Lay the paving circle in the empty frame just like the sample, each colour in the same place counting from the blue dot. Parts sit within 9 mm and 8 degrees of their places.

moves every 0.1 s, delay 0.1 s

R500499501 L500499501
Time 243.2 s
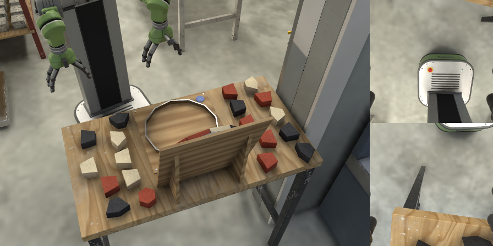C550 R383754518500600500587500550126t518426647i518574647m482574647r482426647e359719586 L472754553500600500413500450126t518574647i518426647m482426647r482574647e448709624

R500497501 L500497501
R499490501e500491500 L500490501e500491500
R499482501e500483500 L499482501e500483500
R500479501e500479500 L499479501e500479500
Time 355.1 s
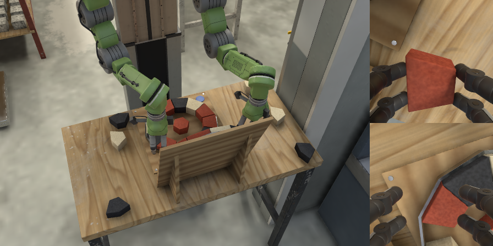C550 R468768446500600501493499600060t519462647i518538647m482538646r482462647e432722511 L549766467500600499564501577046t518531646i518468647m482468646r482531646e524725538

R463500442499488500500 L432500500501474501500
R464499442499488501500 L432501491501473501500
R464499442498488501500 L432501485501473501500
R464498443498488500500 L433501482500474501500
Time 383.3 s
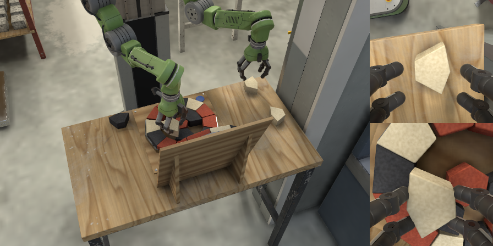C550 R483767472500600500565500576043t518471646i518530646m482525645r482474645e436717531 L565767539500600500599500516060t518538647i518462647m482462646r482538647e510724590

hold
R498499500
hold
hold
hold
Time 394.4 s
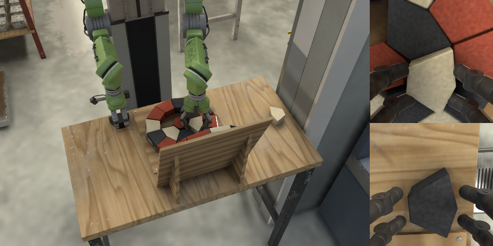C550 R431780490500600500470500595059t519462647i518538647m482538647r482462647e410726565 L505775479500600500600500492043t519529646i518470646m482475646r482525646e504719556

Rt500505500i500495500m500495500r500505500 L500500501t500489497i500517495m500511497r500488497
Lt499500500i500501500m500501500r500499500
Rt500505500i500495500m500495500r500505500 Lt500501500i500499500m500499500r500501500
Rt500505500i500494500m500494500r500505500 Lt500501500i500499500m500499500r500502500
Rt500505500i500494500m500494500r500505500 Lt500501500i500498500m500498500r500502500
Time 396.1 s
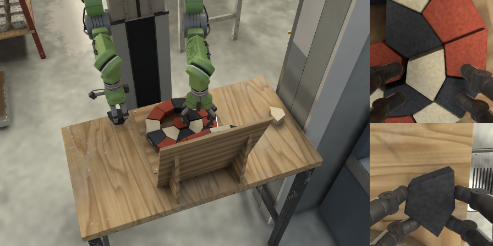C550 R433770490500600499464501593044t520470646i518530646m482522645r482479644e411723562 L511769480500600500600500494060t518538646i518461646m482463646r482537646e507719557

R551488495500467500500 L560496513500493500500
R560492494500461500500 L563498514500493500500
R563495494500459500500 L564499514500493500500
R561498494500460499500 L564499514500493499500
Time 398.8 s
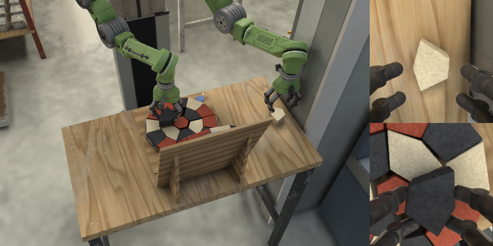C550 R478767485497600501401497515044t520470646i518530646m482522645r482479645e430716542 L586769496500600500598500521060t518538646i518461647m482463646r482537646e537711556

R500497503503490510500i502468488m502482494r502515496 L499519501
R499498503503491508500i502468488m502482494r502515495 L499518501
R499500502502493506500i502468488m502482494r502515495 L498515501
Rt498523492i502468488m502482494r502515495 L498510501
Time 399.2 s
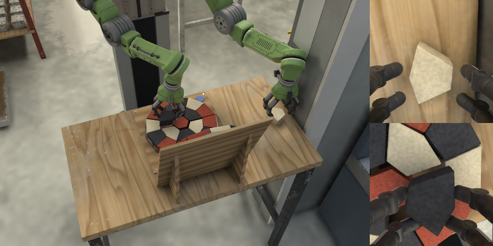C550 R478767486483598504401483501044t520470646i518530646m482522645r482479645e435712539 L587777496499600500598500521060t518538646i518461647m482463646r482537646e537711556

R499501501i502468488m502482494r502515495 L498506501
R498504501i502468488m502482494r502515495
R499506500i502468488m502482494r502515495
R502505500500499500500i502468488m502482494r502515495
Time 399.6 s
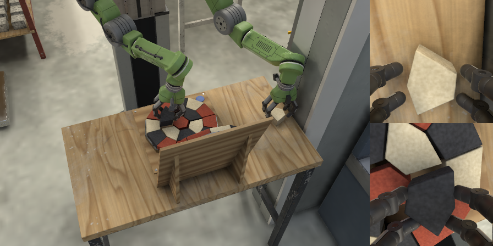C550 R478769486482598504402482499044t519470646i518530646m482522646r482479645e435712539 L586780496500600500598500521060t518538646i518461647m482463646r482537646e537712556

R504502500i502468488m502482494r502515495
R502500500499499497500i502468488m502482494r502515495
R498500501498500493500i502468488m502482494r502515495
R495500502498500490500i502468488m502482494r502515495 L499499501
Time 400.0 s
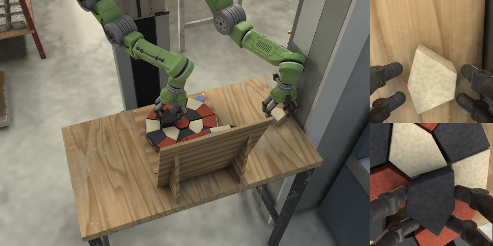C550 R479771486484599503401484498044t519470646i518530646m482522646r482479645e434714540 L586780496500600500598500521060t518538646i518461647m482463646r482537646e537712556

R493501502498500489500i502468488m502482494r502515495
R494504501498500491500i502468488m502482494r502515495
R495508501499500493500i502468488m502482494r502515495
R498508501i502468488m502482494r502515496
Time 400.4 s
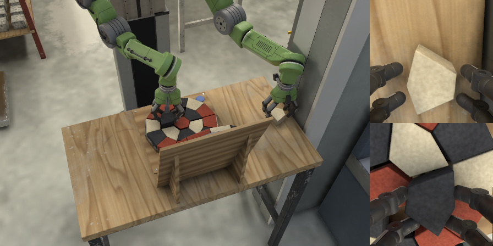C550 R478772486498600500400498498044t519470646i518530646m482522646r482479645e428718544 L586780496500600500598500521060t518538646i518461647m482463646r482537646e537712556

R499506501i502468488m502482494r502515496
R499503501i502468488m502482494r502514496
Ri502468488m502482494r502515495
R498499501499500499500i502468488m502482494r502515495
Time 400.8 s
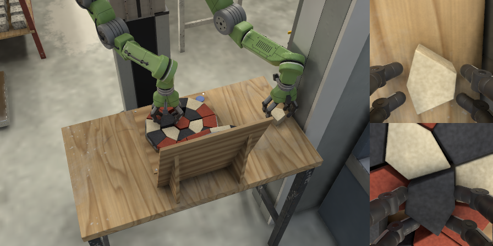C550 R478775486500600501400500498044t519470646i518530646m482522646r482479646e427719544 L587780496500600500598500521060t518538646i518461647m482463646r482537646e537712556

Ri502468488m502482494r502515495
R499499501500500500500i502468488m502482494r502515495
R499499500i502468488m502482494r502515495
Ri502468488m502482494r502514495
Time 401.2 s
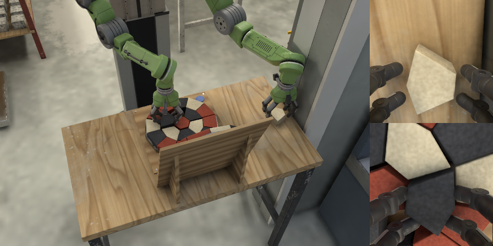C550 R478775486500600500400500498044t519470646i518530646m482522646r482479646e427719545 L586780496500600500598500521060t518538646i518461647m482463646r482537646e537712556

Rt499524492i502468488m502482494r502514495
Ri502468488m502482494r502514495
R499500501t500512497i501483496m501491498r501507498 Lt500495500i500505500m500504500r500495500
Rt500499500i500499500m500499500r500500501
Ri500501500m500501500r500499500 Li500505500m500505500
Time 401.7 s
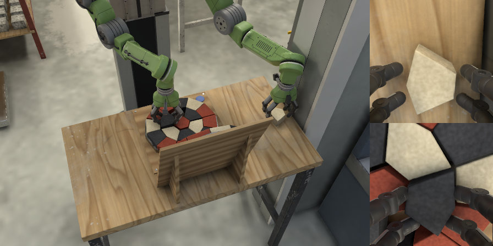C550 R478775486500600500400500498045t519469646i518530646m482522646r482478646e427719545 L587780496500600500598500521056t518536646i518463647m482464646r482535646e537712556

R498500501t500499500i500502500m500502500r500499500 Lt500496500i500505500m500504500r500495500
Rt500499500i500503500m500503500r500499499 Lt500496500i500505500m500504500
Rt500498500i500503500m500503500r500498499 Lt500496500i500505500m500504500r500496500
Rt499492500i500510500m500513500r500488500 Lt500501500i500501500m500500501r500501500
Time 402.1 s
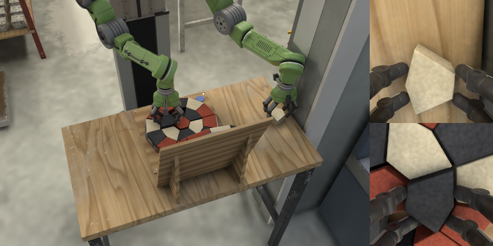C550 R478775486500600500400500498048t519467647i518531646m482524646r482476646e427719545 L587780496500600500598500521047t518531646i518468647m482468646r482531646e537712556

Rt499491500i500511501m500516501r500487501 Lt500493498i500511497m500510498r500489498
Rt500494500i500512500m500516500 Lt500485496i500523493m500522494r500478494
Rt500501500i500509500m500512500 Lt500478493i500531489m500530489r500469489
R499498501t500504500r500498500 L499494500t500479494m500529490r500471490
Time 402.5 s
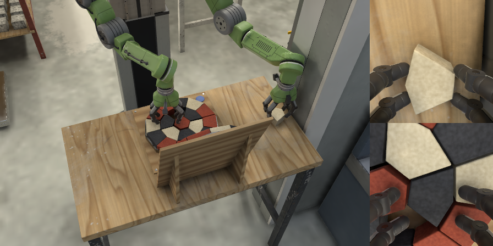C550 R478775486500600500400500498065t518459647i518540646m482539646r482464647e427719545 L586780496500600500598500521044t519530646i518470646m482471646r482529646e537712556

R499493501 L499487501m500524492r500476492
R497488500i500498500m500498500r500499500 L498480501r500478493
R493485498i500494500m500494500 L497476501
R482484496 L490477501500503500500
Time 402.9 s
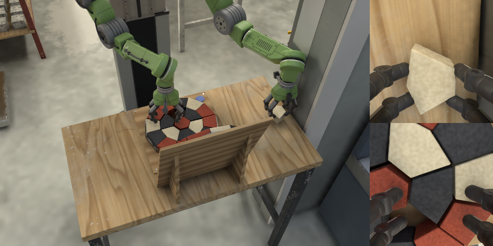C550 R477772486500600500400500498065t518462647i518543646m482543646r482463647e427718545 L586775496500600500598500521043t519530646i518470646m482474645r482525645e537711556

R466484492 L479480500500508500500
R454485487 L463486500500515500500
R447487485i500499500 L449489500500521500500
R443488485 L440493500501525500500
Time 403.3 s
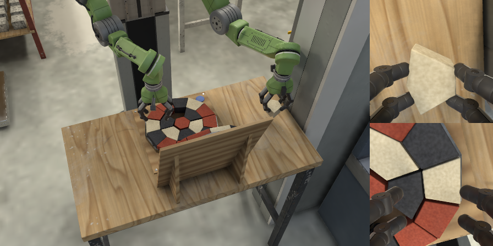C550 R463765482501600500400501498060t518462647i518538646m482538646r482463647e421717547 L576768496500600499600500506043t519530646i518470646m482475645r482525645e529715559

R442489485 L437495500501526500500
R444490484 L437496500500526500500
R444490484 L437497500500526500500
R446490485 L437498500500526500500
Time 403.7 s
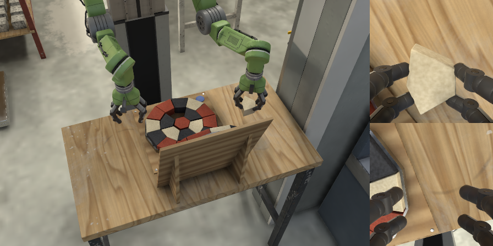C550 R439761475501600500400501498060t518462647i518538646m482538646r482463647e415714547 L549766495501600499595499468043t519530646i518470646m482475645r482525645e516719566

R451491487 L438499500501526501500
R461493489 L437500501501526501500
R476495494 L437500500500526501500
R489497498 L437501500500527501500
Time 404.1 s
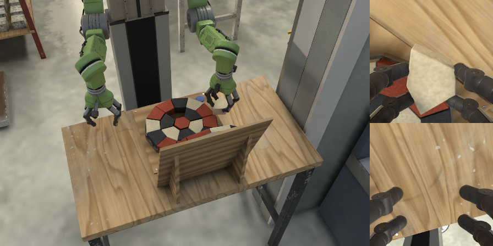C550 R420758470501600500400501498060t518462647i518538646m482538646r482463647e412712544 L523766495501600500576499435043t519530646i518470646m482474645r482525645e507721570

R496499500 L438500500500527501500
L441501501500525501500
L445502501500523501500
L457501501500518501500
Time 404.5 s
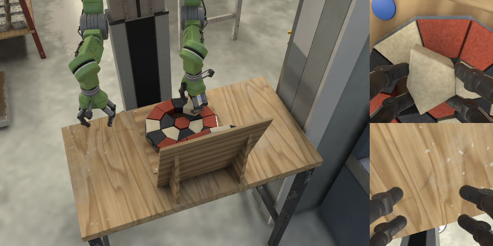C550 R418757469500600500400500498060t518462647i518538646m482538646r482463647e412712544 L497767495501600500546500411043t519530646i518470646m482475645r482524645e501721570

L474500500500511501500
L488499500500505500500
hold
L500498501500500501500
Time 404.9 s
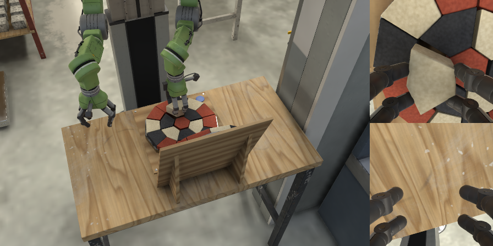C550 R418758469500600500400500498060t518462647i518538646m482538646r482463647e412712544 L486767495501600500533500406043t519530646i518470646m482475645r482524645e498721569

Lt499479493i501530489m501522492r501479492
Li501530489m501522492r501479492
Li501530489m501522492r501479492
L501499501i501530489m501522492r501479492
L502499502i501530489m501522492r501479492
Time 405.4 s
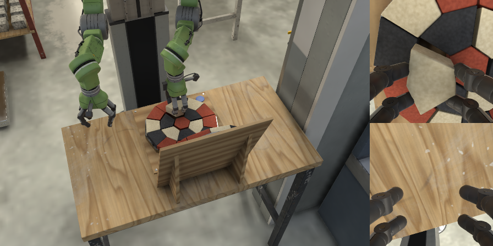C550 R418758469500600500400500498060t518462647i518538646m482538646r482463647e412712544 L487767495500600500533500406043t519530646i518470646m482474645r482524645e499721569

L502499502i501530489m501522492r501479492
L501499501i501530489m501522492r501479492
Li501530489m501522492r501479492
Li501530489m501522492r501479492
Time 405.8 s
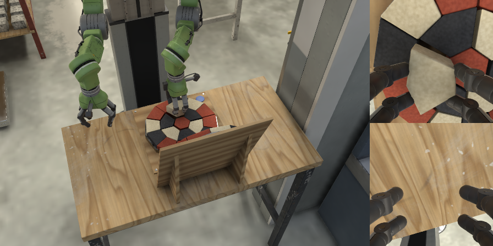C550 R418758469500600500400500498060t518462647i518538646m482538646r482463647e412712544 L487767495500600500533500406043t519530646i518470646m482474645r482524645e499721569

Li502530489m502522492r502479492
L500499500503502501500i502530490m502522493r502479493
L500499499507505503500i502530490m502522493r502479493
L501498498509506504500i502530489m502522492r502479493
L501498499509506504500i502530489m502522492r502479493
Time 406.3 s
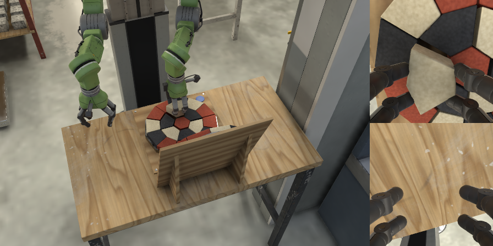C550 R418757469500600500400500498060t518462647i518538646m482538646r482463647e412712544 L487767495497600507529507404043t519530646i518470646m482474645r482524645e499718564

L500499499508505503500i502530489m502522492r502479492
L500501500506504502500i502530489m502522492r502479492
L501501501i502530489m502522492r502479493
L501501502i502530489m502522492r502479493
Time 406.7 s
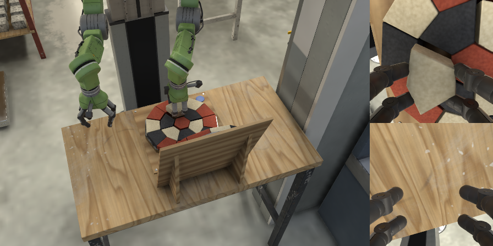C550 R418758469500600500400500498060t518462647i518538646m482538646r482463647e412712544 L487768494494598518522519404043t519530646i518470646m482474645r482524645e499715559

L500504502i502530489m502522492r502479493
L500506501i502530489m502522492r502479493
L501504498i502530489m502522492r502479493
L502502497i502530489m502522492r502479493
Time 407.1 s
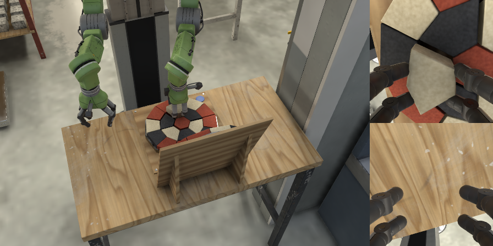C550 R418757469500600500400500498060t518462647i518538646m482538646r482463647e412712544 L487770494494598518522519404043t519530646i518470646m482474645r482524645e499716559

L501501499497500499500i502530489m502522492r502479493
L500500502493500498500i502530489m502522492r502479493
L499500506491500497500i502530489m502522492r502479493
L499501507490500497500i502530489m502522492r502479493
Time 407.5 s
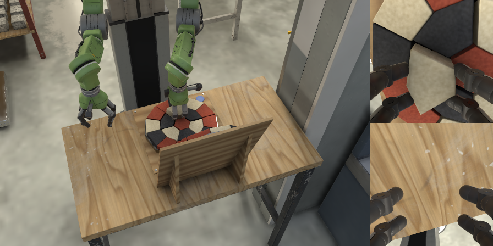C550 R418758469500600500400500498060t518462647i518538646m482538646r482463647e412712544 L487771493496599512522512403043t519530646i518470646m482474645r482524645e499719564

L499504506491500497500i502530489m502522492r502479493
L499507504493500498500i502530489m502522492r502479493
L500507502i502530489m502522492r502479493
L500505501i502530489m502522492r502479493
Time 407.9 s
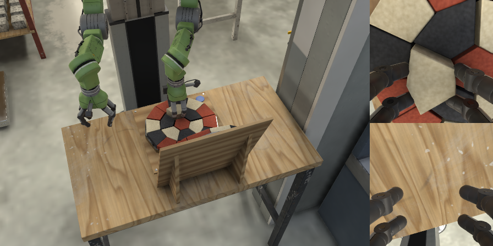C550 R418757469500600500400500498060t518462647i518538646m482538646r482463647e412712544 L487774495500600500522500402043t519530646i518470646m482474645r482524645e499722570

L500503501i502530489m502522492r503479493
Li502530489m503522492r503479493
Li503530489m503522492r503479493
Li503530490m503522492r503479493
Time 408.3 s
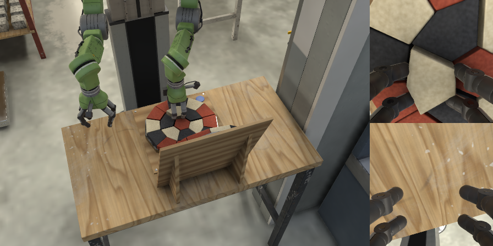C550 R418758469500600500400500498060t518462647i518538646m482538646r482463647e412712544 L487775495500600500522500402043t519530646i518470646m482474645r482524645e499723571

Li503530490m503522492r503479493
Li503530489m503522492r503479493
L500500501t499484495i502523493m502517495r502484495
Lt500494499i501508499m501506499r501494499
Lt500501500i500499500m500499500r500501500
Lt500501500m500499500r500501500
Lt500501500i500498500m500498500r500501500
